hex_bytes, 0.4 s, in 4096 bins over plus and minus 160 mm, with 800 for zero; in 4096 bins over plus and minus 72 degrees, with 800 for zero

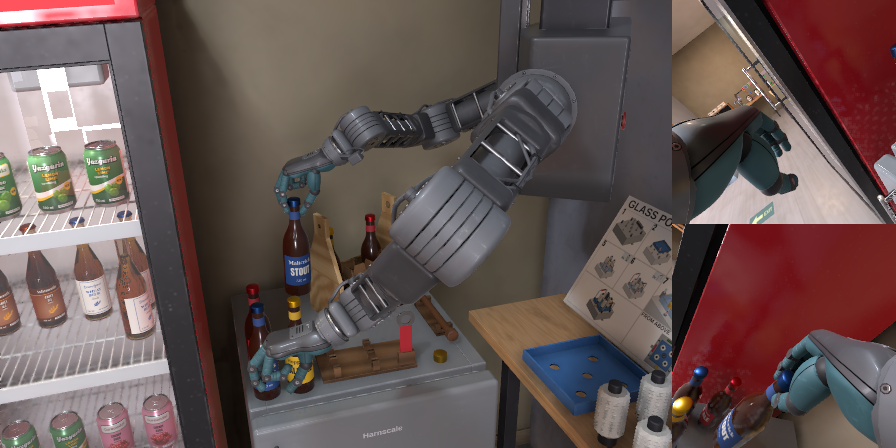R -115 456 1190, -26 96 3, -96 -26 6, 17, tips 15 28 125, 24 60 126, 7 61 125, -10 43 56. L -137 642 836, -31 95 -3, 95 31 5, 33, tips 15 -23 124, 24 -71 125, 6 -71 126, -10 -40 66. Base. Camera 843, -2 39 92, 100 6 0

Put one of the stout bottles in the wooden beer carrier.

5315EA52084979C88EF97800800800800800800800800800800800800800800800800800800A71800800800800800800800800800800800800800800800
